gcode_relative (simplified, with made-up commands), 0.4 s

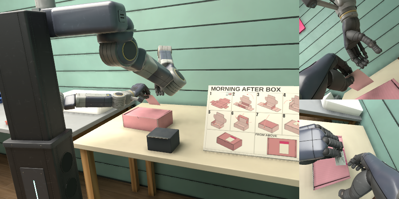R 626 -222 199, -21 -9 -97, 86 46 -22, 70, tips 15 4 125, 21 89 125, 4 89 125, -13 90 122, -27 90 109. L 631 -147 186, 76 -26 -60, -57 20 -80, 0, tips 15 -41 123, 21 -53 124, 4 -53 124, -12 -51 121, -28 -52 109. Base. Camera -740 -520 532, 94 25 -25, 23 -97 -8

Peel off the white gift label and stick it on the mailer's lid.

T1 G91 G1 X-6.1 Y-34.0 Z-31.8 A-1.7 B1.4 C-2.8 S70.2
T2 G91 G1 X-0.5 Y-0.3 Z0.3
